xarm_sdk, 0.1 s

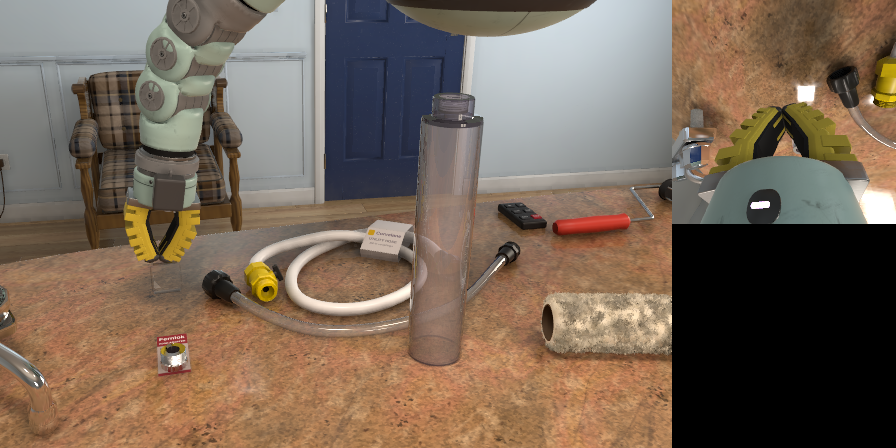R 111 -433 81, 1 -18 -98, -11 98 -18, 0. Camera 839 -372 403, -91 19 -38, 20 98 1
arm.set_servo_cartesian([110.8, -433.1, 81.3, -169.9, -0.3, -173.8])
arm.set_gripper_position(0)

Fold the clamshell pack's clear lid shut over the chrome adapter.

arm.set_servo_cartesian([132.7, -430.3, 85.7, -170.0, -0.2, -173.7])
arm.set_gripper_position(4)
